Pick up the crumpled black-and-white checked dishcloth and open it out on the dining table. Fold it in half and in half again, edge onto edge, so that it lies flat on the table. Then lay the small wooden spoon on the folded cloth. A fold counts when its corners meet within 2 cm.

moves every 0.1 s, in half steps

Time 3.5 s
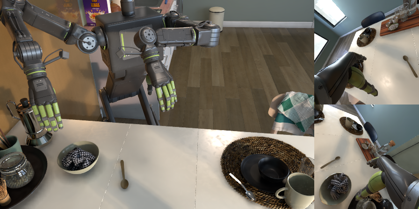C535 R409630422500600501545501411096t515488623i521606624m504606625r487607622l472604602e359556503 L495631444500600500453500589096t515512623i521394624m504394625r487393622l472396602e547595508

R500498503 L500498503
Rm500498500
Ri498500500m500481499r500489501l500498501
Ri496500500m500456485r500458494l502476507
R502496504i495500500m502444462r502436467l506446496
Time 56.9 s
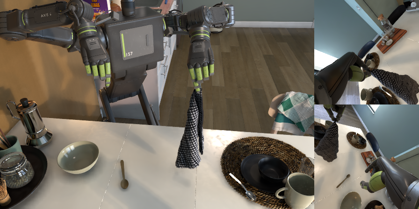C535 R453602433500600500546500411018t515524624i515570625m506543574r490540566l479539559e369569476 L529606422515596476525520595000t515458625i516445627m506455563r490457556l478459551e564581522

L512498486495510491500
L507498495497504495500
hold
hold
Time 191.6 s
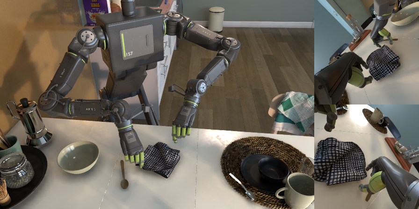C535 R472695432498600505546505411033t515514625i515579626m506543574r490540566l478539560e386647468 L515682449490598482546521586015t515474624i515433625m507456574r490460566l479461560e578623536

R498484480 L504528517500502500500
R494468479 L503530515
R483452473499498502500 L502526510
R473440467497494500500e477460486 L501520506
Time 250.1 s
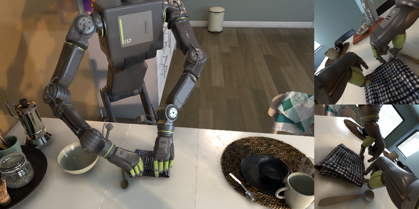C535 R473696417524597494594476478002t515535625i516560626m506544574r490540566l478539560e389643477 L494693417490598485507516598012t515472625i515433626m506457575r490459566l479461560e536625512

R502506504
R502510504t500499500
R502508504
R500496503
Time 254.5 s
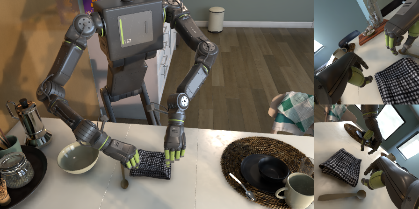C535 R470685416523597495596477482003t515533625i516560626m506544574r490540566l478539560e384638475 L506680419491598485508516598013t515473625i515433626m506457575r490459566l479461560e551618515

R479484506500482503500 L561464577498502496500
R478486508500482503500 L564464579500504497500
R476486506499480504500 L564464579500504497500
R476486506499480504500 L562466578500504497500
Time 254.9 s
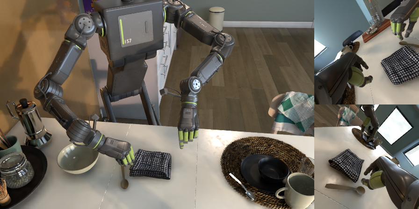C535 R465682417521598498598479496003t515534625i516560626m506544574r490540566l478539560e383636474 L519673435494598483510517598013t515473625i515433626m506457575r490459566l479461560e569614528

R476486506502482504500 L562466578501504496500
R476486506502482504500 L562466578501502496500
R476486506500482503500 L561468574500502497500
R479486506500484503500 L556470567500504497500
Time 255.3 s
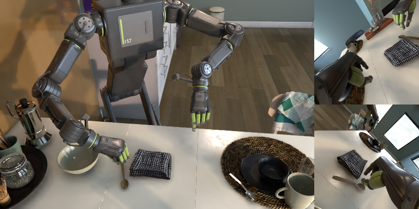C535 R459680418519598501598481509003t515534625i516560626m506544574r490540566l478539560e383633472 L532666451496598483512518598013t515473625i515433626m506457575r490459566l479461560e583608544

R485490506500488503500 L542476553
R491494505500492503500 L527484536500502497500
R495496503 L513492519
R499496502500498500500
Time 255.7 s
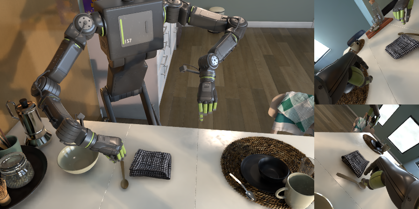C535 R457679419517598503597483515003t515534625i516560626m506544574r490540566l478539560e382632471 L539662459497598482514518597013t515473625i515433626m506457575r490459566l479461560e587604553

hold
hold
R500498503
Rt500496500i499507501m500500504
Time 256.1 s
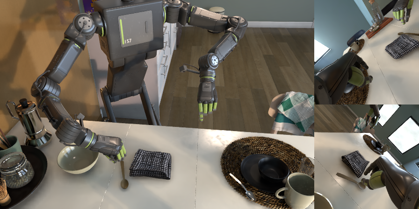C535 R457679419518598503597482516003t515533625i516560626m506544574r490540566l478539560e383632471 L539662459497598483514518597013t515473625i515433626m506457575r490459566l479461560e587604553

Rt499482502i499522503m499505522
Rt500467501i502534501m498527543
Rt500462499i505533499m498553545
Rt501471497i505526496m499551529
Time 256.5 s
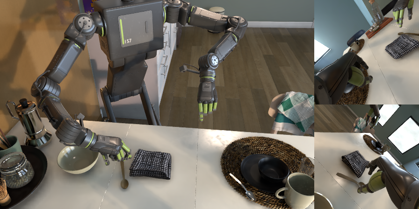C535 R457679419518598503597482516073t515499626i518596627m504578622r490540566l478539560e383632471 L539662459498598483514518597013t515473625i515433626m506457575r490459566l479461560e587604553

Rt500483496i506515497m503539509
Rm502519500
hold
hold
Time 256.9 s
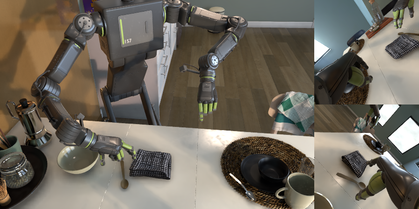C535 R457679419518598503597482516096t515488623i523604625m506606625r490540566l478539560e383632471 L539662459498598483514518597013t515473625i515433626m506457575r490459566l479461560e587604553

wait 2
R501502506499500502500t500518502i501488501m500487501
R499506507
R499508510499498502500t500516501i500489500m500488500
R499506510t500511500i500492499m500489499
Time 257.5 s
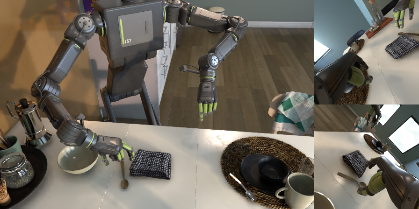C535 R457680420517599502597483516074t515505625i524592626m506594626r490540566l478539560e382633472 L539662459498598483514518597013t515473625i515433626m506457575r490459566l479461560e587604553

R499506510t500512500i500490500m500489500
R499508510500500503500t500515500i500489500m500488500
R499508510t500512500i500488500m500488500
R501506508500498500500t500509500i500488500m500488500
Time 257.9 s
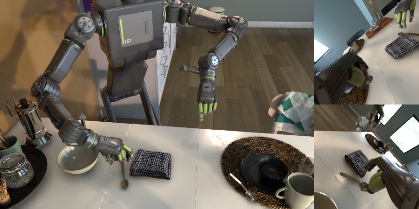C535 R457682422515599502597484517046t515519625i524580626m506580625r490540566l478539560e382633473 L539662459498598483514518597013t515473625i515433626m506457575r490459566l479461560e587604553

R501506508500498500500t500509500i500488500m500488500
R499508510t500501500
R499508510499500502500t501506498i500496499m500496499r500500499l501500499
R498506509499498502500t500503500i500496500m500496500r500500499l501500500
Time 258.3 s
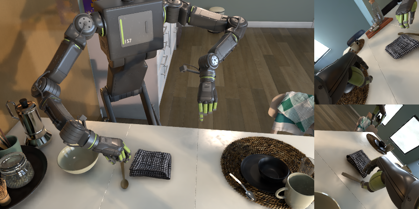C535 R457684423515599502597485518029t515525624i524568625m506569625r490540566l478539560e381634473 L539662459497598483514518597013t515473625i515433626m506457575r490459566l479461560e587604553

R501506508t501509498i500495499m500496499l501500499
R501508508500500503500t501517495i499491498m500492497r500500497l500500498
R501508508t500503499i500498499m500498499r500500501l500501500
R499506510499498502500t501507498i499496499m500495499r500500498l500501498
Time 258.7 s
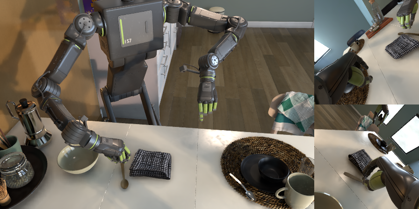C535 R456686425513599502597486518008t516539621i523561624m506562623r490540564l479539558e381635474 L539662459498598483514518597013t515473625i515433626m506457575r490459566l479461560e587604553

R499506510t499493503i500503501m500502502r500500502l500500501
R499506510t499492503i500503502m500502502
R499508510
R501508508i501502501
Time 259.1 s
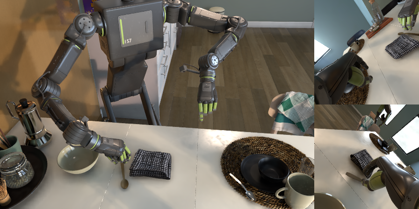C535 R456688426513599502597487519019t515530624i523565626m506564625r490540566l479539559e381635475 L539662459498598483514518597013t515473625i515433626m506457575r490459566l479461560e587604553

R501506508500498503500
R501506508
hold
R499500504
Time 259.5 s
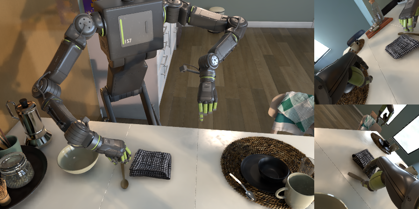C535 R456690428512599503597488520021t514529625i524565626m506565625r490540566l479539559e381636475 L539662459497598483514518597013t515473625i515433626m506457575r490459566l479461560e587604553

hold
hold
R503514500
R504530498
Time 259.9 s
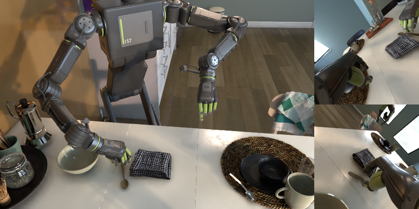C535 R457692427512599503597488520021t514529625i524565626m506565625r490540566l479539559e381636475 L539662459498598482514518597013t515473625i515433626m506457575r490459566l479461560e587604553

R506534499
R503528500
R500516503
L500498503
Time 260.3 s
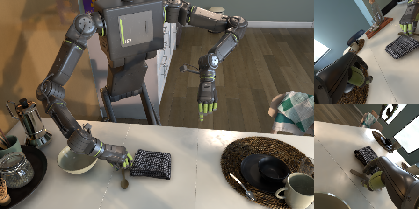C535 R457698427512599503597488520021t514529625i524565626m506565625r490540566l479539559e384639476 L539662459497598483514518597013t515473625i515433626m506457575r490459566l479461560e587604553

hold
hold
R502500501
R502504501
R500506503
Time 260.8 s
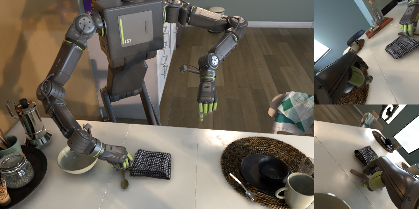C535 R457698427512599502597488520021t514529625i524565626m506565625r490540566l479539559e384639476 L539662459497598483514518597013t515473625i515433626m506457575r490459566l479461560e587604553

R499508502
R500510503
R500498503
hold
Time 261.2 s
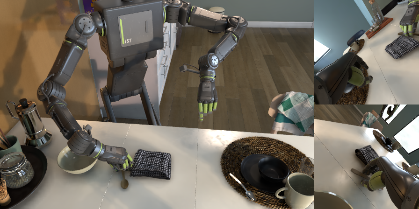C535 R457699427512599502597488520021t515529625i524565626m506565625r490540566l479539559e385639476 L539662460498598482514518597013t515473625i515433626m506457575r490459566l479461560e587604553

hold
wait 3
Rt500502500i500498500m500498500
R502496501t500507500i500493500m500495500
Rm500495500
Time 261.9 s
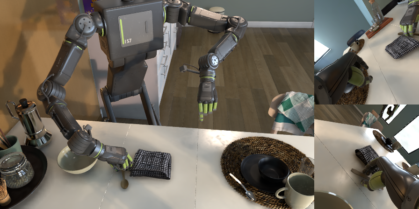C535 R457699427512599502597488520018t515530625i524563626m506563626r490540566l479539559e385639476 L539662459497598483514518597013t515473625i515433626m506457575r490459566l479461560e587604553

Rt500506500i500493500m500494500
Rt500506500i500493500m500494500
Rt500501499i500498499
Rt501507498i499495498m500497498
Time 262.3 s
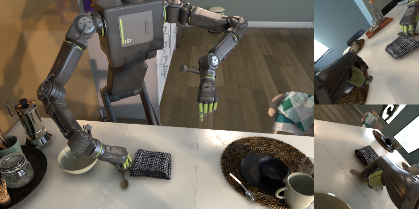C535 R457699427512599502597488520008t515534625i525557627m506558626r490540566l479539559e385639476 L539662459497598482514518597013t515473625i515433626m506457575r490459566l479461560e587604553

R499498502t501515496i498491497m500493497r500500498l500500498
Rt502521493i498489496m500491495r500500497l501500497
Rt502521493m500490496
Rr500500497l501501497
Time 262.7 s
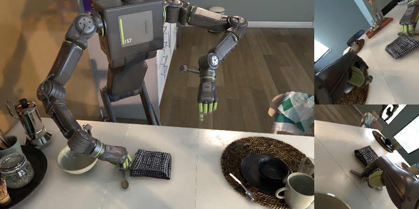C535 R457698427512599502597488520000t515540624i524551624m507557626r490540563l479539557e385639476 L539662460497598482514518597013t515473625i515433626m506457575r490459566l479461560e587604553

Rt502511496i498496499m499493497r500500497
Rt501505498i499499500m499495498l500500498
Rr500501498l500501499
hold
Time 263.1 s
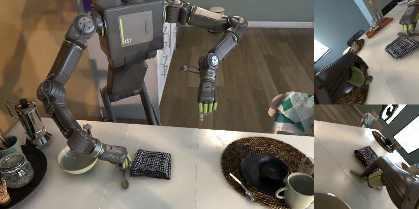C535 R457698427512599502597488520000t515540624i523551624m506557626r490540561l479540554e385639476 L539662460497598482514518597013t515473625i515433626m506457575r490459566l479461560e587604553

hold
R499504504499500502500t501503499m500498499l500499500
R498502506499500504500t500501500i500501500m500501500r500499500
R499502504499500507500t500498500i500503500m500502500
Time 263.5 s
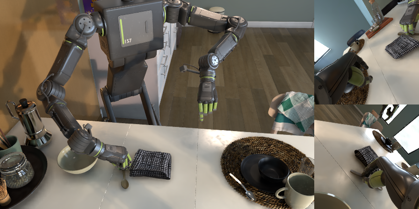C535 R457698427511599502597489520000t514539624i523551624m507557626r490541560l479540554e384639476 L539662459497598483514518597013t515473625i515433626m506457575r490459566l479461560e587604553

R499502504498500509500t500496500i500505500m500505500
R501502506497500510500t500490500i501513501m500510500r500500502l500500501
R502502504498500512500t501489500i501513501m500511500r500501503l500500502
R502498501498500512500t501493501i500509501m500507500r500501503
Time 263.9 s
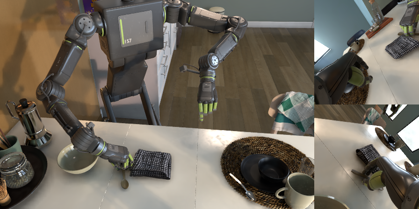C535 R457699428504600501598496521018t514531624i524562625m506565625r491540562l478540555e385638475 L539662459497598483514518597013t515473625i515433626m506457575r490459566l479461560e587604553

R502496501497502510500m500501500r499501503l500500502
Rm500498500r499500502l500500502
R500498503499500502500r500500502
Rl500500502
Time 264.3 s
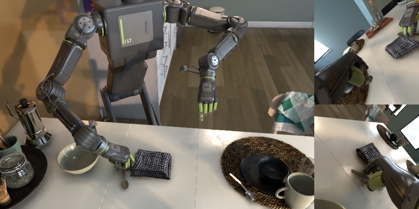C535 R457699428499600499598501520023t515528625i523565625m506566625r490541565l478539558e385638474 L539662459497598482514518597013t515473625i515433626m506457575r490459566l479461560e587604553

Rr500500501
hold
R500496503501498506500l501500501
R500496503499498510500
R500498503499498510500
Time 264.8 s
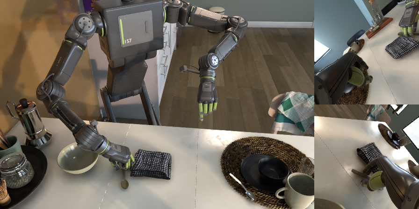C535 R457699428496600499598504521022t515528625i523565625m506566625r490541566l479539559e386637473 L539662459498598483514518597013t515473625i515433626m506457575r490459566l479461560e587604553

R502500504498498509500
hold
R500498503
hold
hold
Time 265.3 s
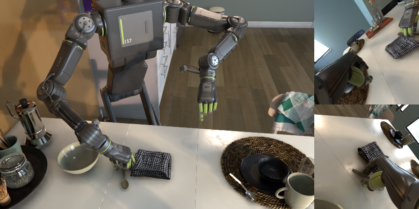C535 R457699428492600498597508522022t515528625i523565625m506566625r490541566l479539559e386637473 L539662459497598483514518597013t515473625i515433626m506457575r490459566l479461560e587604553

hold
R500500503t500507500i500495500m500495500
hold
Ri500495500m500495500
Rt500506500i500495500m500495500
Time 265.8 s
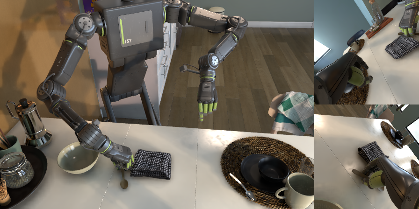C535 R457699428492600498597508522011t515535625i523561626m506561625r490541566l479539559e386637473 L539662459497598483514518597013t515473625i515433626m506457575r490459566l479461560e587604553

Rt500506500i500495500m500495500
Rt500501500i500499500m500495500
Rt500507498i500496499m500496499
Rt501513496i499493498m499494498r500500498l500500498
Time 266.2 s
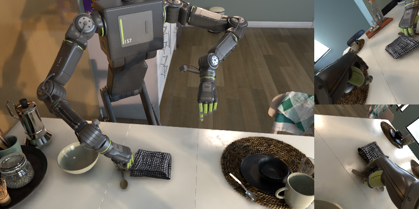C535 R457699428492600498597508522008t515535626i524559626m507558626r490541566l479539559e386637473 L539662459497598482514518597013t515473625i515433626m506457575r490459566l479461560e587604553

Rt501515496i499492498m499494497r500500497
Ri499493498l501500497
Rr500500497
Rr500500497l501501498
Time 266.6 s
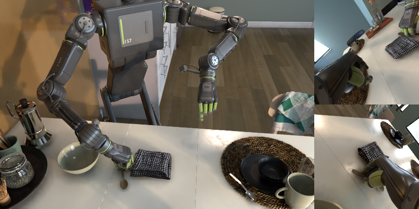C535 R457699428492600498597508522007t515536626i524558626m506557626r490541562l479540556e386637473 L539662459497598482514518597013t515473625i515433626m506457575r490459566l479461560e587604553

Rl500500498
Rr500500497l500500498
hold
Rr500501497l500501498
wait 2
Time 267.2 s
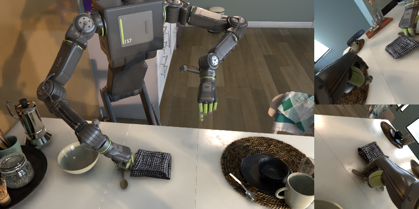C535 R457699428492600498597508522007t515536626i524558626m506557626r490541558l478541553e386637473 L539662459497598482514518597013t515473625i515433626m506457575r490459566l479461560e587604553

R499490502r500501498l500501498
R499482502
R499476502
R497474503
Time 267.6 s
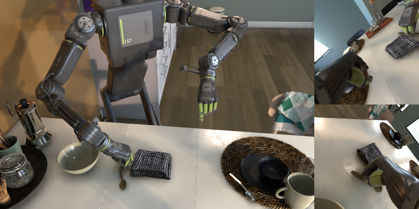C535 R457696428492600498597508522000t515545623i523554625m506553624r490542556l478542551e386636473 L539662459497598483514518597013t515473625i515433626m506457575r490459566l479461560e587604553

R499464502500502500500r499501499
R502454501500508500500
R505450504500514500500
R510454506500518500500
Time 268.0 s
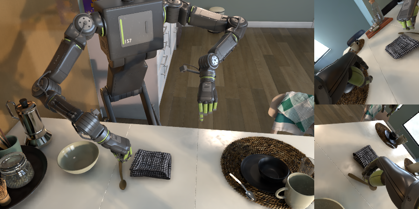C535 R457687428492600499599508515000t515545623i523554625m506553624r490543556l478542551e383633472 L539662459497598483514518597013t515473625i515433626m506457575r490459566l479461560e587604553

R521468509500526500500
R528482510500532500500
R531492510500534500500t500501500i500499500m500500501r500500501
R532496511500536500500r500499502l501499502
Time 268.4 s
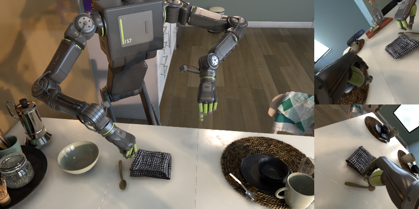C535 R463684430491600501599509491000t515544624i524554625m506554625r490543556l478542551e382634473 L539662459497598483514518597013t515473625i515433626m506457575r490459566l479461560e587604553

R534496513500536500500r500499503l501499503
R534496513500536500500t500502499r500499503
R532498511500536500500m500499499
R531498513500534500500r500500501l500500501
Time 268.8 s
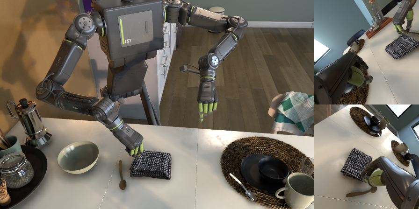C535 R470683432492600504593509465000t515544624i524554625m506553625r490541559l479541554e385637474 L539662459497598483514518597013t515473625i515433626m506457575r490459566l479461560e587604553

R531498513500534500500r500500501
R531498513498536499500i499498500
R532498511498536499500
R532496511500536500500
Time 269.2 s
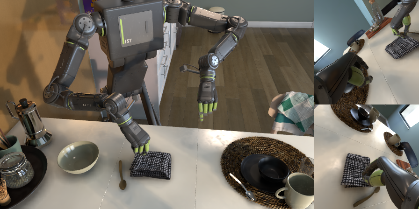C535 R477683435493600505581509442000t515544624i523554626m506553624r490541560l478541554e390641475 L539662459497598482514518597013t515473625i515433626m506457575r490459566l479461560e587604553

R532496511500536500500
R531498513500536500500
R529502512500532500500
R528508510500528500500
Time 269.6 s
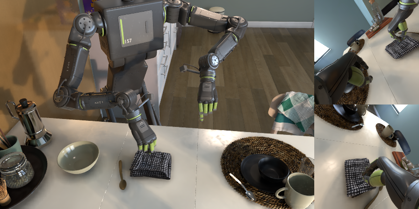C535 R484684437494600507564509424000t515544624i523554626m506553624r490541560l478541554e399646477 L539662459497598482514518597013t515473625i515433626m506457575r490459566l479461560e587604553

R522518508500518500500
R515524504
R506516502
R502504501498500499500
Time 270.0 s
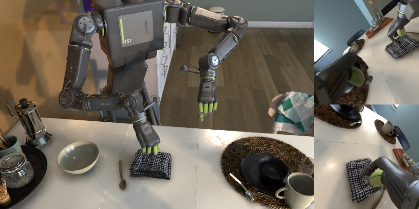C535 R487688438495600508560509421000t515544624i523554626m506553624r490541560l478541554e403649478 L539662459497598482514518597013t515473625i515433626m506457575r490459566l479461560e587604553

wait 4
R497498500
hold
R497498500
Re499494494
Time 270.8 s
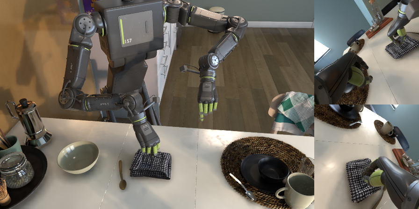C535 R487688437495600507560509420000t515544624i523554626m506553624r490541560l478541554e403649479 L539662460497598482514518597013t515473625i515433626m506457575r490459566l479461560e587604553

hold
hold
R493494499500494500500t500501499i500500499m500501500r500500501l501499501
R484488497498486499500t500494501i501505500m501506501r500500502l500500502
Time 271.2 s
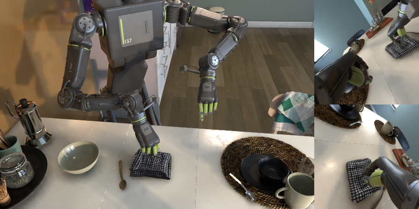C535 R486688437495600507561509421000t515544624i523553625m506553624r490541560l478540555e402648478 L539662459497598482514518597013t515473625i515433626m506457575r490459566l479461560e587604553

R475482492497478497500t500486501i501512501m501511501r500498504l500500503
R469482490497470497500t500484501i500512500m500512501l500500503
R466484485497466497500m500508500r500499503
R464490483498464496500r500500502
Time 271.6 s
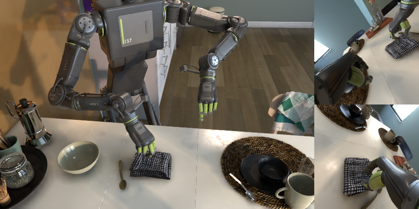C535 R481684434495600504576506435022t515529624i523565625m506566625r490540564l478540558e393643476 L539662460497598482514518597013t515473625i515433626m506457575r490459566l479461560e587604553

R464496483500464497500i500501500l501500501
R466498482500464497500
R466500482500464497500l501499501
R464502481498464499500
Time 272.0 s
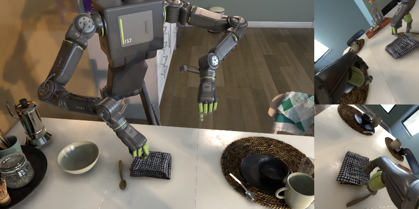C535 R473684430497600503591504458025t515527624i523566625m506566625r490540566l479540559e386637474 L539662459497598482514518597013t515473625i515433626m506457575r490459566l479461560e587604553

R466502482498464499500
R466502482500464497500
R466502482500464497500
R464502481498464499500
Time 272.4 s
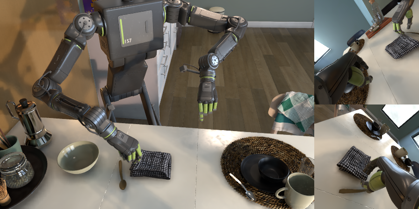C535 R466685425498600501599502483025t515527624i523566625m506566625r490540566l479539559e383633472 L539662459497598482514518597013t515473625i515433626m506457575r490459566l479461560e587604553

R466504482498462499500
R467506483498462499500
R475516487500466497500
R479526491500470500500
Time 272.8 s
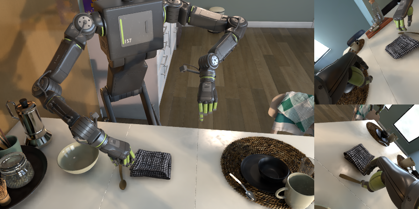C535 R459688421500600500600500510025t515527624i523566625m506566625r490540566l479539559e385632470 L539662459498598482514518597013t515473625i515433626m506457575r490459566l479461560e587604553

R485530496500476500500
R492526501500482500500
R497516503
hold
